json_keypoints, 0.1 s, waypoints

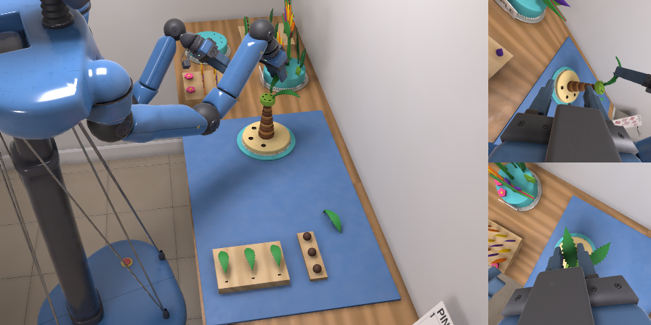R 690 44 1086, 37 16 -92, 41 -91 1, 30. L 574 212 1045, 67 -44 -60, 10 -75 65, 60. Base. Camera -82 -1389 2193, 30 67 -68, 91 -41 0
{"right": {"points": [645.1, 24.7, 1195.6, 679.4, 66.4, 1085.5, 700.0, 20.7, 1086.0]}, "left": {"points": [493.6, 264.4, 1116.8, 578.0, 182.2, 1070.9, 570.3, 242.1, 1018.8]}, "base": [0.0, 0.0, 0.000]}

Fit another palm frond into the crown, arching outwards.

{"right": {"points": [656.0, 17.0, 1189.0, 683.3, 62.8, 1079.0, 703.5, 21.2, 1076.5]}, "left": {"points": [494.1, 264.5, 1117.1, 577.9, 182.1, 1070.3, 570.6, 242.7, 1018.8]}, "base": [0.4, 0.1, 0.001]}
